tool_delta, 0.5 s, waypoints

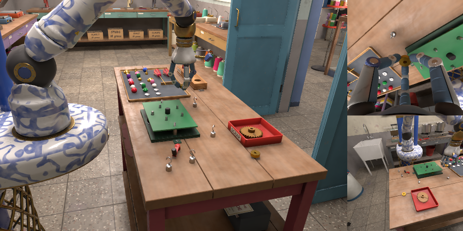R 42 350 988, 0 100 2, -75 1 -67, 21, tips 0 -19 145, 16 9 145, -15 8 145. Base. Camera 1300, 1 44 90, 100 -2 0

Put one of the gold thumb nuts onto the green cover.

R473582522499499463485t500512494i484491491m514491492 B500500500
